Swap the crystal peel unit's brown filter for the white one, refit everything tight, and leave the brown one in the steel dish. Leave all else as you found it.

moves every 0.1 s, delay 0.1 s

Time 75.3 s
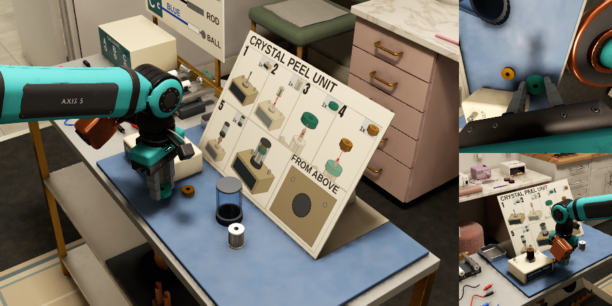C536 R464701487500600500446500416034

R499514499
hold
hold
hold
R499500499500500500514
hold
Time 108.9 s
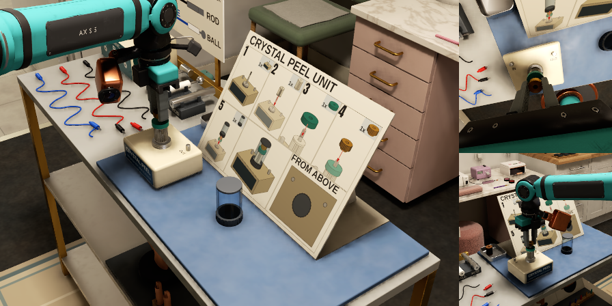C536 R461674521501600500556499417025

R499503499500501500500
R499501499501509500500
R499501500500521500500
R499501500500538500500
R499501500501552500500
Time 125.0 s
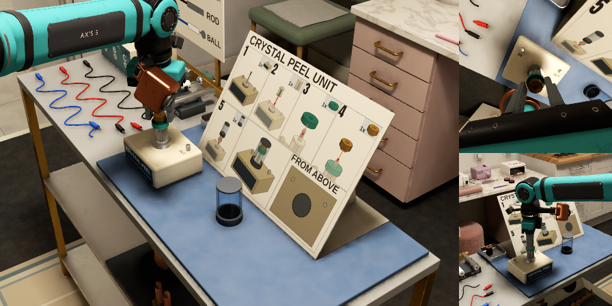C536 R461676521500600500599500487036

R499499499500436500500
R499499499500436500500
R500499499501436500500
R500499499501437500500
R500499499501437500500
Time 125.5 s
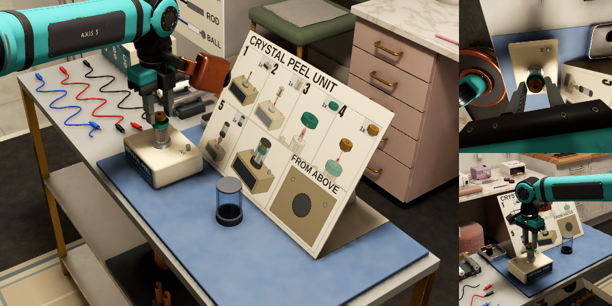C536 R461676521500600500559501581036

R499499499500437500500
R499499499500436500500
R499499499501436500500
R500498499501436500500
R500498499501437500500
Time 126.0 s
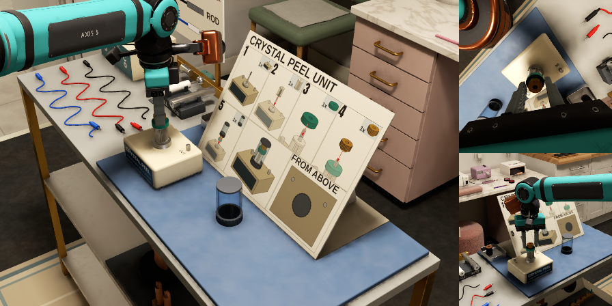C536 R461676521500600499467500594036

R500499499501437500500
R499499499500437500500
R499499499500437500500
R500499500500436500500
R500499499500436501500
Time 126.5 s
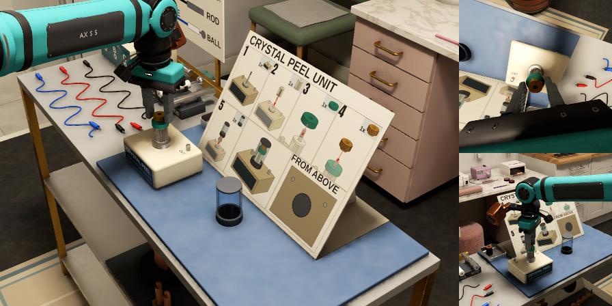C536 R461676521501600500403501526036

R500499499500436501500
R500499499500437501500
R499499499500437500500
R499499500500437500500
R499498500500437500500
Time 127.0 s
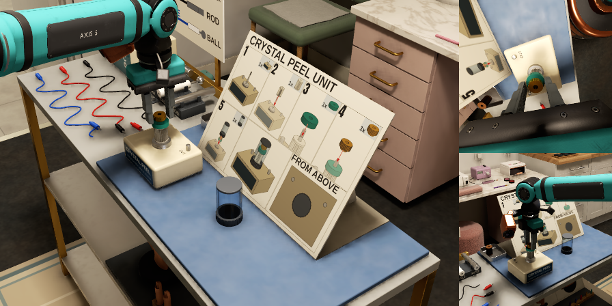C536 R461676521500600500418500442036

R500498500499436500500
R500499499499436500500
R500499499499436500500
R499499499499440500500
R499499499500458500500
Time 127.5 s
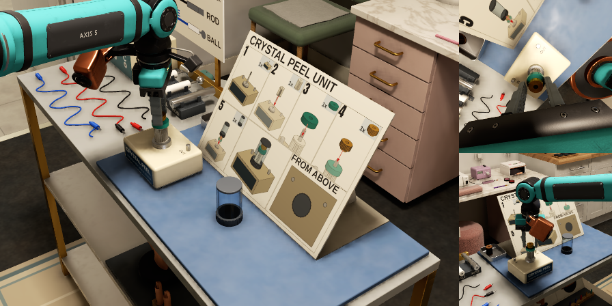C536 R461676521500600500511500401036

R499499499500480500464
R500499499500497500500
R500499499499508500500
R500499500500528500500
R500499500500549500500
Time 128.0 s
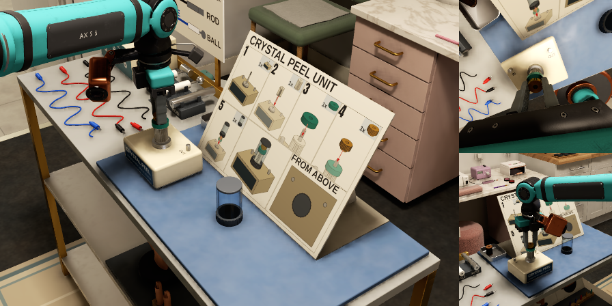C536 R461676521500600500532500405025

R500499500500563500500
R500499499500567500500
R500499499500568500500
R500499499501568500500
R500499499501568500500
